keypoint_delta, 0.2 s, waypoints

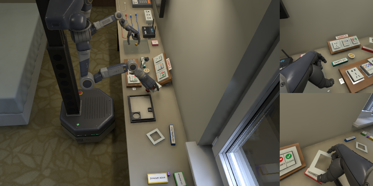R 161 1241 1101, 31 90 31, 70 0 -71, 55, tips 15 -1 125, 15 94 126, 6 45 63, -10 42 56, -22 42 51. L 20 1202 1516, 6 85 -53, -99 0 -11, 40, tips 15 -9 125, 15 -84 125, 6 -44 74, -10 -40 66, -21 -39 60. Base. Camera 1327, 4 77 64, 100 -6 0

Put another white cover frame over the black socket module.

R480500544492499493483499529t501518501i501482501m500500500r500500500l501499501 L500500500505500500496500499t500500500i500500500m500500499r500500500l500500500 B500500500
